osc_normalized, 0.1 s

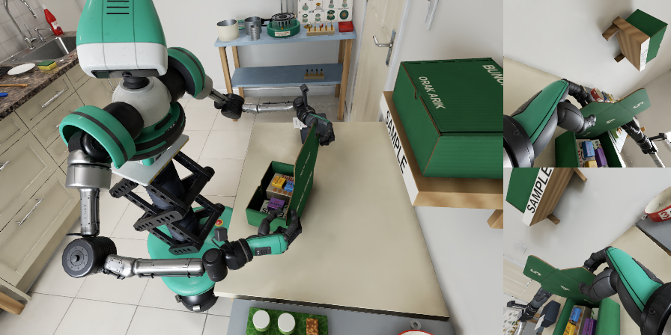R 592 -152 175, 3 100 -4, 100 -3 -1, 22, tips 15 30 124, 24 66 125, 6 66 124, -10 40 65, -21 39 59. L 592 170 176, 3 -100 -5, -100 -3 0, 22, tips 15 -29 124, 24 -66 125, 6 -67 125, -10 -40 65, -21 -39 59. Base. Camera 757 -576 784, -36 63 -69, 91 40 -11

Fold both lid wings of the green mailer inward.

[0.000, 0.000, 0.000, 0.000, 0.000, 0.000, 0.47, 0.000, 0.000, 0.000, 0.000, 0.000, 0.000, 0.000, 0.000, 0.000, 0.000, 0.000, 0.000, 0.000, 0.000, 0.000, 0.000, 0.000, 0.000, 0.000, 0.000, 0.000, 0.47, 0.000, 0.000, 0.000, 0.000, 0.000, 0.000, 0.000, 0.000, 0.000, 0.000, 0.000, 0.000, 0.000, 0.000, 0.000, 0.000, 0.000, 0.000]
